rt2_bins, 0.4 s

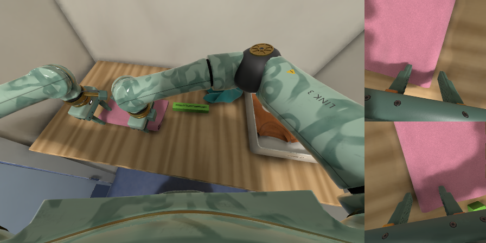R 420 126 36, 16 3 -99, 96 -24 14, 54. L 462 308 36, 11 -10 -99, -96 23 -13, 54. Base. Camera 162 -2 486, 50 -2 -87, -3 -100 0

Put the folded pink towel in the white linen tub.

0 129 127 116 130 128 128 129 129 128 116 128 128 128 130 128 128 128
